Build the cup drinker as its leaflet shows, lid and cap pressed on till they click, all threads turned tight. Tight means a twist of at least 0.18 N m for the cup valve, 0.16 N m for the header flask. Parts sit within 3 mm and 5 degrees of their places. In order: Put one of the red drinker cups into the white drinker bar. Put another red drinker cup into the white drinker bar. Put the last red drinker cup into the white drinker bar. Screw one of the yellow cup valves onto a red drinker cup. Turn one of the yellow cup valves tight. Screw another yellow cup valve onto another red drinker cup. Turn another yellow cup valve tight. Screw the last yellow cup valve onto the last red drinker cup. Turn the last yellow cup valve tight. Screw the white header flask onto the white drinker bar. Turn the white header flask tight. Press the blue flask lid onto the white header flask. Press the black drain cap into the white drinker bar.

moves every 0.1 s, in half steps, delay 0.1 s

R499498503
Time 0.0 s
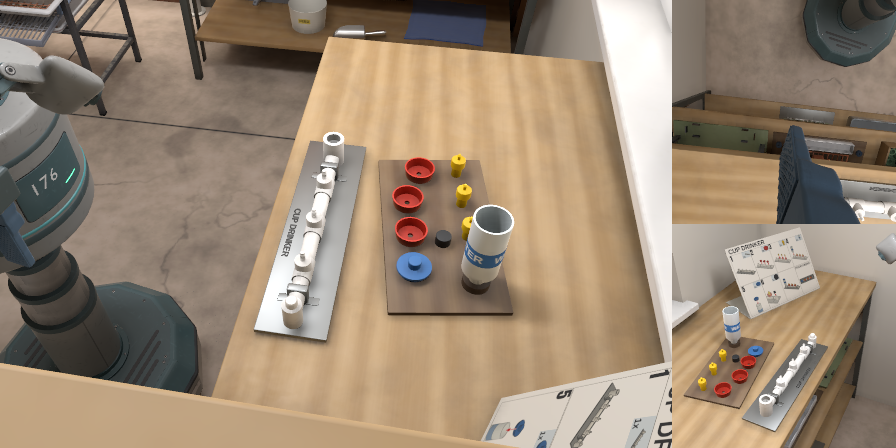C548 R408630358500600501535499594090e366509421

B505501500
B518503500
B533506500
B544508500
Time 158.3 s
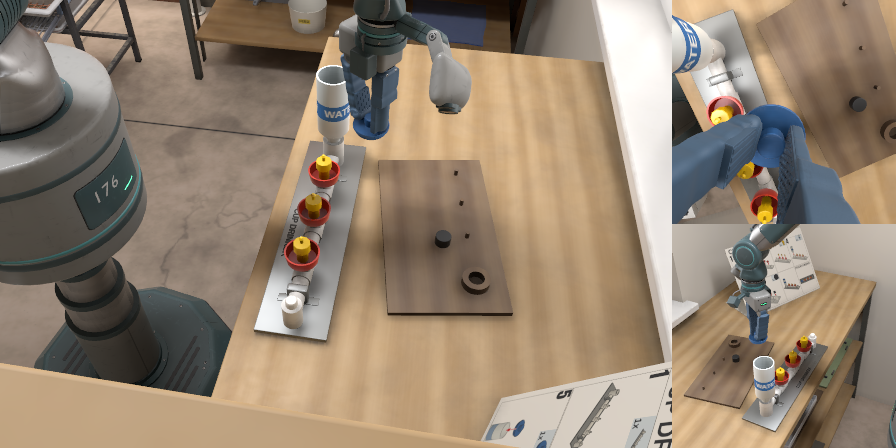C548 R510645438500600499570499429020e436525443

R447440601
R450458593
R458484579
R470510556
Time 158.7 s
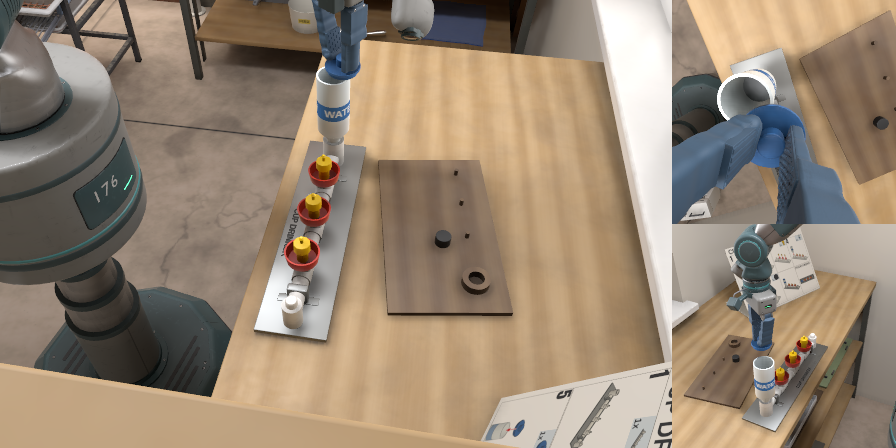C548 R500635459500600499570499429020e423516452

R483528531
R493528511
hold
hold
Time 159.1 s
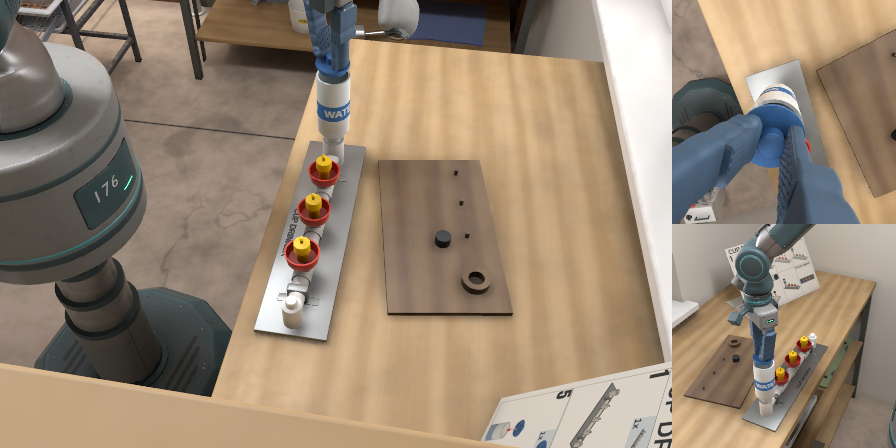C548 R497640465499600500570500429020e423516456

hold
hold
R497498499
R496498498
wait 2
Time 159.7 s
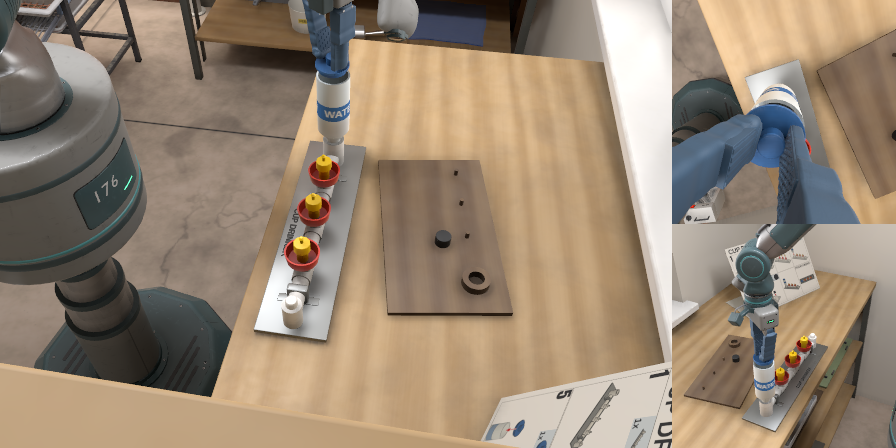C548 R497640464500600500570500429020e423516456

hold
R499500498496500498500
R500502500493498495500
R500508500
R497512499
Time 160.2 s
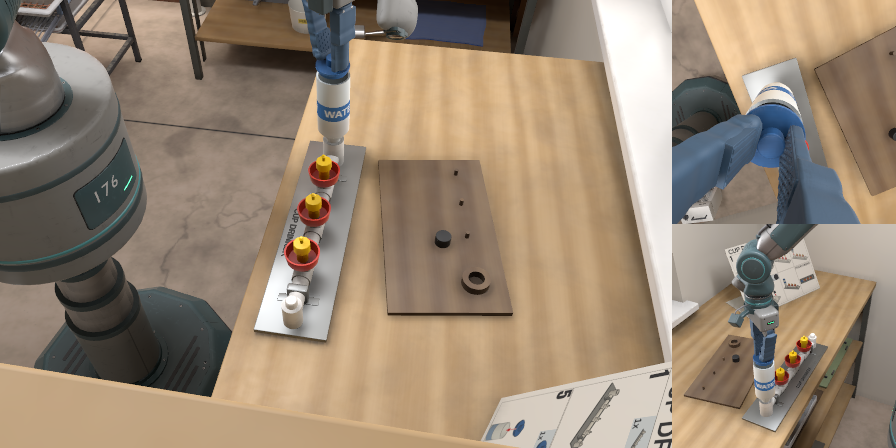C548 R497641465501600496571496429020e424516457

R496516498
R496514498
R497514499
R497512499
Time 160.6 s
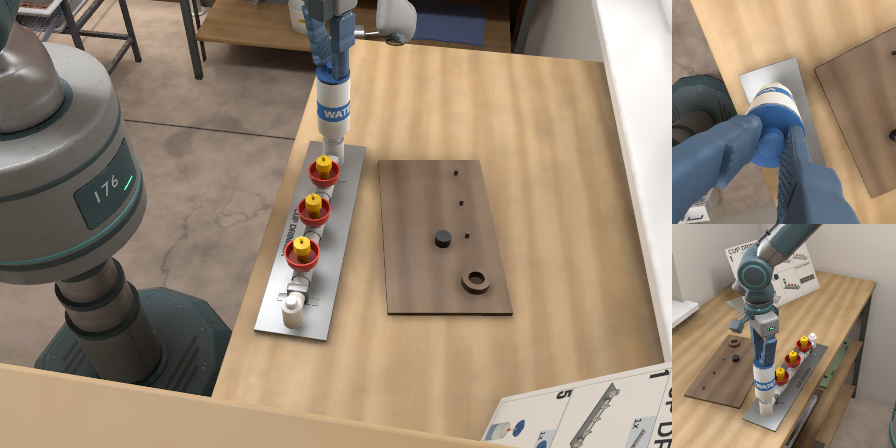C548 R497644464501600496571496429020e425517457

hold
hold
R497500499
R497494499
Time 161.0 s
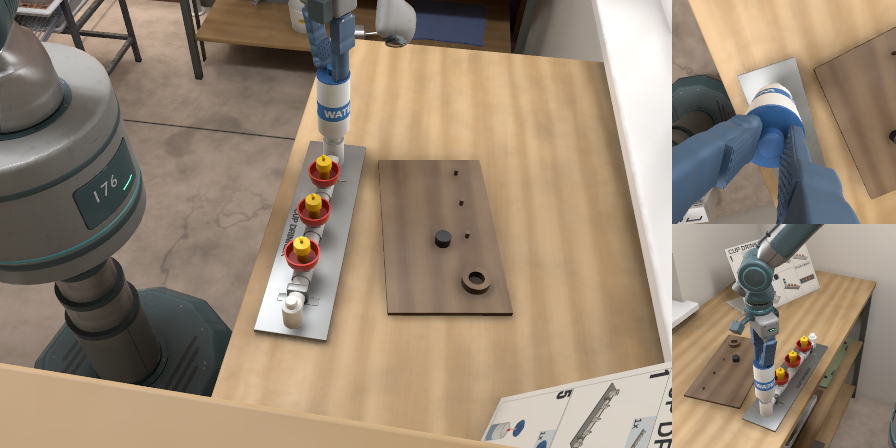C548 R497645464502600496571496429020e426518457

R497492499
hold
hold
R497492499500500500520
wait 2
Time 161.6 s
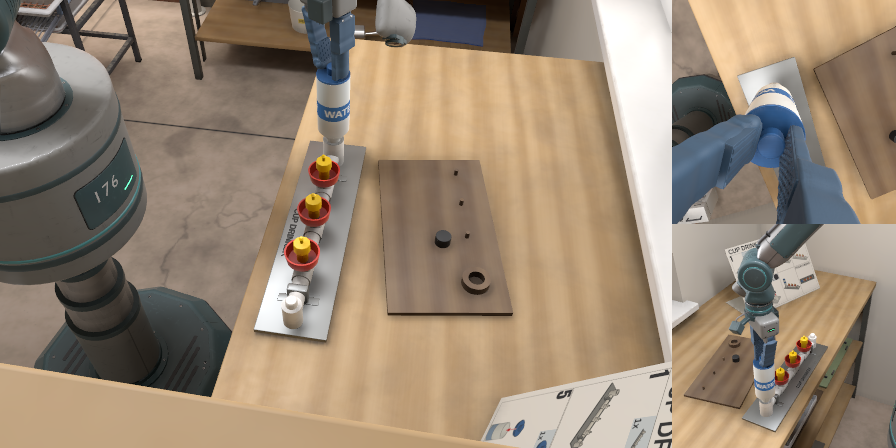C548 R497645464502600496571496429020e425517457

hold
hold
hold
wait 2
R498482497
